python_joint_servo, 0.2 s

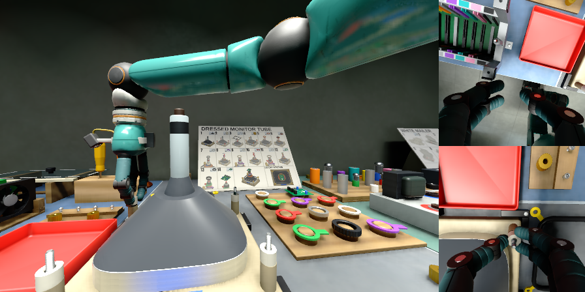R joints 123 16 -80 65 96 -87 72, 506 133 81, -1 0 -100, 100 6 -1, 6, tips 0 -12 145, 12 11 146, -12 11 146. L joints 125 116 -78 133 -67 95 -34, 343 353 198, 0 1 -100, 18 -98 -1, 20, tips 0 19 145, 12 -18 147, -12 -18 146. Torso joints 365. Base. Head -7 2. Camera 183 -11 196, 99 -12 -4, -12 -99 0
right.servo_j([2.155, 0.281, -1.390, 1.135, 1.671, -1.524, 1.250])
right.gripper.move(0.006)
right.move_thumb(0.000, -0.012, 0.145)
right.move_index(0.012, 0.011, 0.146)
right.move_middle(-0.012, 0.011, 0.146)
left.servo_j([2.190, 2.021, -1.370, 2.319, -1.161, 1.653, -0.596])
left.gripper.move(0.020)
left.move_thumb(0.000, 0.019, 0.145)
left.move_index(0.012, -0.018, 0.147)
left.move_middle(-0.012, -0.018, 0.146)
torso.move(0.365)
base.move(0.000, 0.000, 0.000)
head.move(-0.121, 0.036)

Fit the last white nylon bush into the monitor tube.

right.servo_j([2.151, 0.281, -1.392, 1.137, 1.667, -1.520, 1.251])
right.gripper.move(0.005)
right.move_thumb(0.000, -0.013, 0.145)
right.move_index(0.012, 0.012, 0.146)
right.move_middle(-0.012, 0.012, 0.146)
left.move_middle(-0.012, -0.017, 0.146)
head.move(-0.120, 0.037)
